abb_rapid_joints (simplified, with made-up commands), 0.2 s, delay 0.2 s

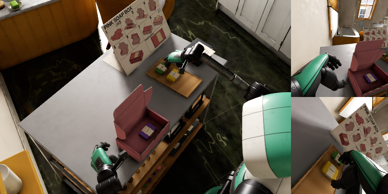R joints 48 39 -16 86 32 -76 1, 645 -385 827, 2 -20 -98, 100 7 0, 66, tips 15 6 124, 21 87 125, 4 88 126, -13 89 121, -27 90 109. L joints 31 34 0 116 60 -74 35, 556 187 929, 8 -64 -77, -100 -1 -10, 47, tips 15 -16 125, 21 -78 125, 4 -78 126, -12 -78 122, -27 -80 109. Torso joints 178. Base. Camera 172 475 1904, 36 -47 -81, -80 -60 -1
T_ROB_R: MoveAbsJ [47.7,39.4,-15.6,85.7,31.5,-75.6,1.1], v10, fine, tool0;
T_ROB_R: g_MoveTo 66.3;
T_ROB_R: Set_thumb [15.1,6.3,124.4];
T_ROB_R: Set_index [21.2,87.2,125.1];
T_ROB_R: Set_middle [4.0,88.0,125.6];
T_ROB_R: Set_ring [-12.9,88.6,121.3];
T_ROB_R: Set_little [-27.4,90.0,108.9];
T_ROB_L: MoveAbsJ [30.7,34.5,0.0,115.6,59.7,-74.4,34.6], v10, fine, tool0;
T_ROB_L: g_MoveTo 46.6;
T_ROB_L: Set_thumb [15.0,-16.2,124.8];
T_ROB_L: Set_index [21.1,-77.9,125.3];
T_ROB_L: Set_middle [3.9,-77.5,125.5];
T_ROB_L: Set_ring [-12.4,-77.9,121.9];
T_ROB_L: Set_little [-27.0,-79.9,109.3];
Set_torso [178.0];
Set_base [0.0,0.0,0.0];

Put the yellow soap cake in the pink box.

T_ROB_R: MoveAbsJ [48.2,38.0,-16.3,81.9,27.9,-73.7,4.1], v80, fine, tool0;
T_ROB_R: g_MoveTo 66.1;
T_ROB_R: Set_thumb [15.1,6.9,124.4];
T_ROB_R: Set_index [21.2,87.4,125.1];
T_ROB_R: Set_middle [3.9,87.8,125.6];
T_ROB_R: Set_ring [-12.9,88.4,121.3];
T_ROB_R: Set_little [-27.5,90.7,108.7];
T_ROB_L: MoveAbsJ [30.7,34.5,0.0,115.6,59.8,-74.4,34.6], v10, fine, tool0;
T_ROB_L: g_MoveTo 46.5;
T_ROB_L: Set_thumb [14.9,-16.2,124.8];
T_ROB_L: Set_middle [4.0,-76.9,125.1];
T_ROB_L: Set_ring [-12.4,-77.8,121.8];
T_ROB_L: Set_little [-27.7,-79.4,109.5];
